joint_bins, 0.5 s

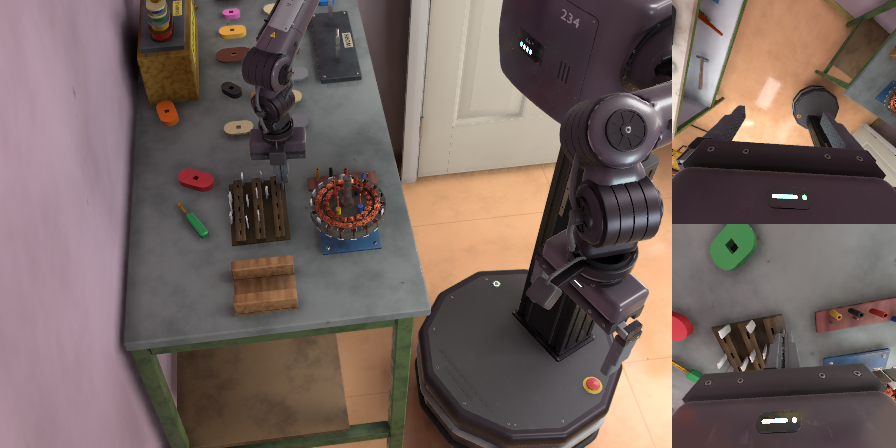R joints 76 59 -111 86 -57 -5 58, 452 -364 43, 0 0 -100, -86 51 0, 1. L joints -17 140 18 92 -81 47 111, 460 407 468, 0 0 -100, 0 -100 0, 110. Torso joints 829. Base. Camera 952 705 1269, -33 -56 -76, -85 53 -3

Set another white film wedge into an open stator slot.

147 135 120 142 120 129 124 1 128 129 128 127 127 129 127 255 126 128 128 128
